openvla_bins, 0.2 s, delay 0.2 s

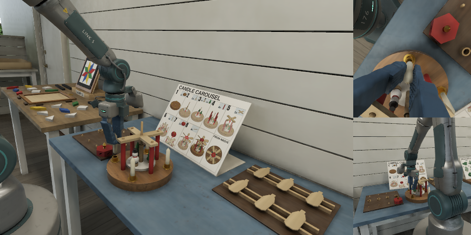R -215 82 766, -7 95 32, 37 -27 89, 12. Base. Camera 442, 7 -95 -31

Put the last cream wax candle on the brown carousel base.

128 132 129 127 128 128 0 128 128 128
